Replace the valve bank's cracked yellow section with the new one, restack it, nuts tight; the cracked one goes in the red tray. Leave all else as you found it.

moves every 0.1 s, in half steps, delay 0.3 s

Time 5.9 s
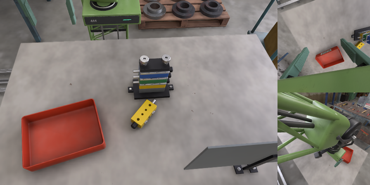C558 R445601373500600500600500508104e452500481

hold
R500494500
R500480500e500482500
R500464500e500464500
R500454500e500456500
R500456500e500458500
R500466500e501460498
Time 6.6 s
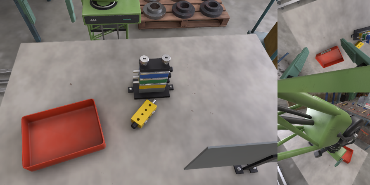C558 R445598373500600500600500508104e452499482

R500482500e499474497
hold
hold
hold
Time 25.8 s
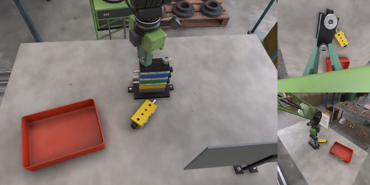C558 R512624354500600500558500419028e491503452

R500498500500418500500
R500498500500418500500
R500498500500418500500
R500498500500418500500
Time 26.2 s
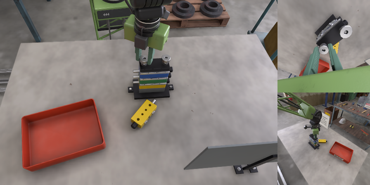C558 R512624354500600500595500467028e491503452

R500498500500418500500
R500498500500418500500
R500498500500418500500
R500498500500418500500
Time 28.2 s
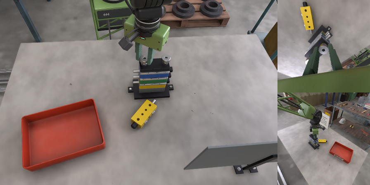C558 R512624354500600500408500539028e491503452

hold
hold
hold
hold
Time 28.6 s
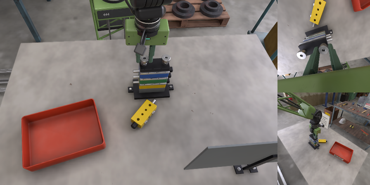C558 R512624354500600500400500496028e491503452

hold
hold
R500496500
hold
hold
R500500500
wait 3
R500498500500512500510
R500498500500526500508
R500498500500550500500
R498500499500570500500
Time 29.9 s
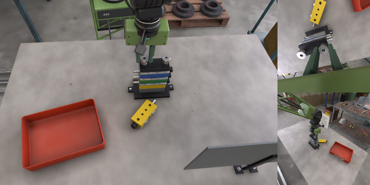C558 R512624354500600500400500497028e491503452

R498500499500580500500
R500500500500582500500
R502500501500582500500
R500500500500582500500
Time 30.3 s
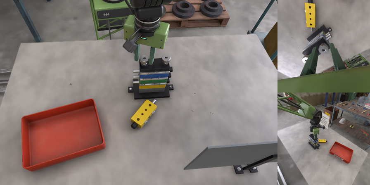C558 R512624354500600500407500537036e490503452

R500500500500582500500
R500500500500582500500
R500500500500582500500
R500500500500582500500
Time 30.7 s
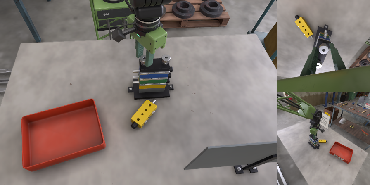C558 R512623354500600500446500584036e490503452

R500500500500582500500
R500500500500582500500
R500500500500582500500
R500500500500582500500
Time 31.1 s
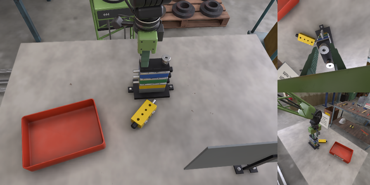C558 R512624354500600500504500600036e490503452

R500500500500582500500
R500500500500582500500
R500500500500582500500
R500500500500582500500
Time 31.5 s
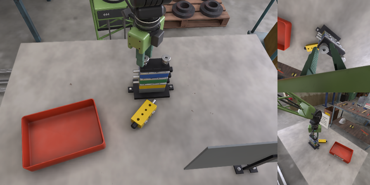C558 R512624354500600500561500579036e491503452

R500500500500582500500
R500500500500582500500
R500500500500582500500
R500500500500580500500
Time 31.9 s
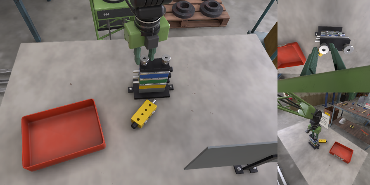C558 R512624354500600500596500529036e491503452

R500500500500580500500
R500500500500582500500
R500500500500582500500
R500500500500582500500
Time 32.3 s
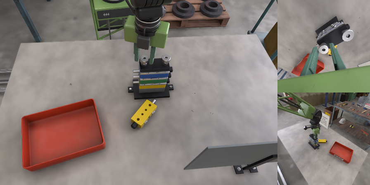C558 R512624354500600500595500469036e491503452

R500500500498582499500
R500500500498582499500
R500500500500582500500
R500500500500582500500
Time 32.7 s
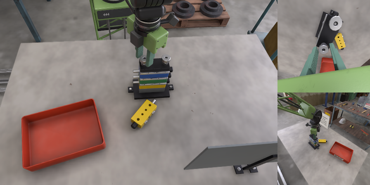C558 R512624354500600500560500420036e491503452

R500500500500582500500
R500498500500582500500
R500500500500582500500
R500500500500582500500
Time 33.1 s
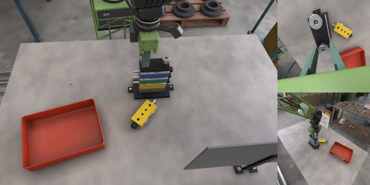C558 R512624354500600500503500400036e491503452

R500500500500582500500
R500502500500582500500
R500500500500582500500
R500498500498576499500
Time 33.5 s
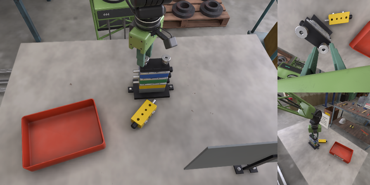C558 R512623354500600500444500417036e491503452

R500500500500548500500
hold
R501502498500502500500
R500500500
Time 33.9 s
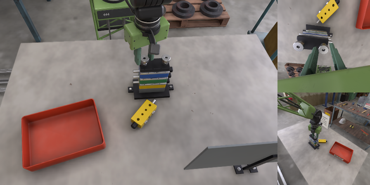C558 R512623354500600500408500460036e491503452

R500500500500498500488
R500500500500488500500
R500500500500474500500
R499500502500450500500
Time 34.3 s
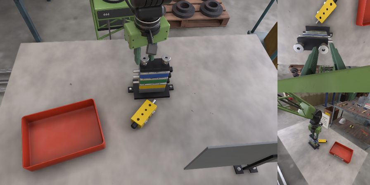C558 R512623354500600500407500462036e491503452

R499500502500430500500
R499500502500420500500
R497500501500416500500
R497500501500416500500
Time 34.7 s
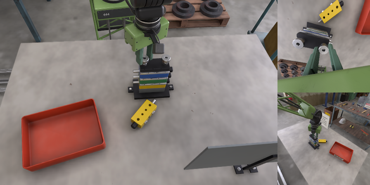C558 R512624354500600500421500439028e491503452

R498500499500418500500
R498500499500418500500
R498500499500416500500
R498500499500416500500
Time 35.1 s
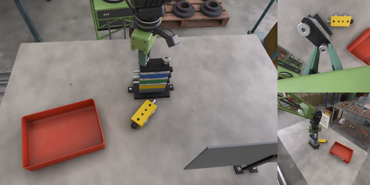C558 R512624354500600500470500404028e491503452

R498500499500418500500
R498500499500418500500
R498500499500418500500
R498500499500416500500
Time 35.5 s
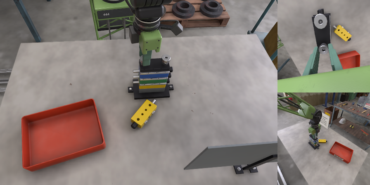C558 R512624354500600500531500405028e491503452

R498500499500416500500
R498500499500418500500
R498500499500418500500
R498500499500416500500
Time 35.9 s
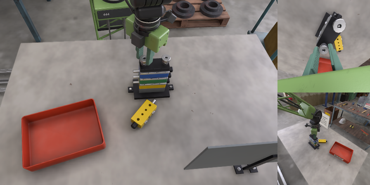C558 R512624354500600500580500440028e490503452

R499500497500416500500
R499500497500418500500
R499500497498418499500
R499500497498418499500
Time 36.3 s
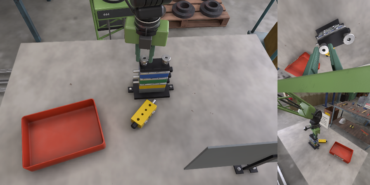C558 R512623354500600500600500498028e490503452

R501500498500418500500
R501500498500416500500
R501500498500416500500
R500500500500418500500
